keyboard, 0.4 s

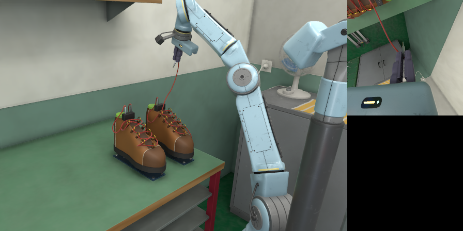R 20 195 1149, -15 93 34, -68 -35 65, 5. Base. Camera 563, 2 36 93, 100 -5 0

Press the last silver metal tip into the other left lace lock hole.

> a18 f80 s15 k6 e1 l15 x5
